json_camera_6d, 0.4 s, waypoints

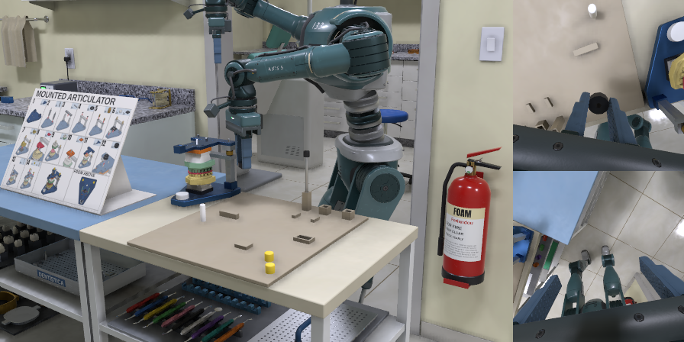R -119 -346 1799, 2 96 27, -8 -26 96, 110. L -30 -21 1390, 2 96 26, -38 -23 89, 26. Base. Camera 1332, -2 -96 -26
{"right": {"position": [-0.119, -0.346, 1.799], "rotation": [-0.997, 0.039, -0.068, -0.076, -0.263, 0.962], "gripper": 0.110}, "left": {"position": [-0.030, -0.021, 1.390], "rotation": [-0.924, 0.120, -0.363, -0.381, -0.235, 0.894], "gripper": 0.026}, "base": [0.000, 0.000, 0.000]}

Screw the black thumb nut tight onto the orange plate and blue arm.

{"right": {"position": [-0.119, -0.346, 1.799], "rotation": [-0.997, 0.039, -0.069, -0.076, -0.262, 0.962], "gripper": 0.110}, "left": {"position": [-0.108, -0.084, 1.450], "rotation": [-0.731, 0.200, -0.652, -0.682, -0.185, 0.708], "gripper": 0.020}, "base": [0.000, 0.000, 0.000]}
